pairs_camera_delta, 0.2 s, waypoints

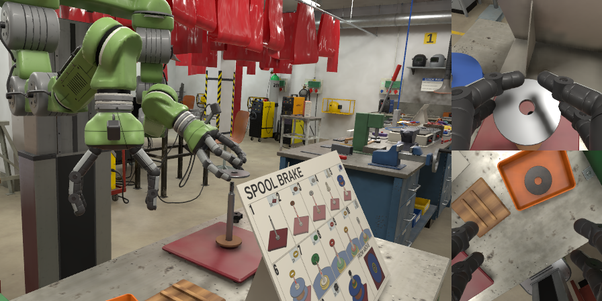R -182 86 615, -1 100 9, -96 2 -29, 96, tips 18 -56 147, 18 56 147, -18 56 147, -18 -56 146. L 26 37 866, 76 62 -22, -38 15 -91, 12, tips 18 18 143, 18 -10 141, -18 -41 147, -18 42 146. Base. Camera 1254, 5 -98 -18

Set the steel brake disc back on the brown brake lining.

R: position x=-5 y=+0 z=-4 rotation rx=+0.4 ry=+0.6 rz=+1.1 grip=+1 thumb thumb_x=+0 thumb_y=+0 thumb_z=+0 index index_x=+0 index_y=+0 index_z=+0 middle middle_x=+0 middle_y=+0 middle_z=-1 ring ring_x=+0 ring_y=+0 ring_z=+0 | L: position x=-5 y=+1 z=-5 rotation rx=-0.1 ry=+1.0 rz=+0.0 grip=-1 thumb thumb_x=+0 thumb_y=+0 thumb_z=+0 index index_x=+0 index_y=+1 index_z=+0 middle middle_x=+0 middle_y=+21 middle_z=-4 ring ring_x=+0 ring_y=-21 ring_z=-3 | base forward=+0 left=+0 turn_left=+0.0
